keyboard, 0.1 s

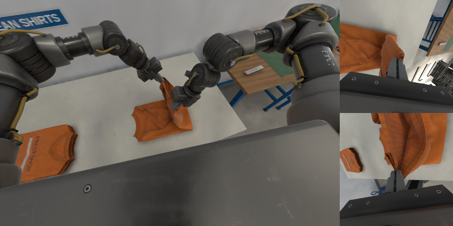R 18 472 283, -46 89 -3, 85 45 26, 3. L -46 474 447, 51 85 13, 81 -53 25, 3. Base. Head -12 62. Camera 728, 0 88 47, 100 0 0

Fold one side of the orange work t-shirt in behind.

R> d5 w1 e1 x3 L> d7 w1 e1 x1 B -1 0 0.7
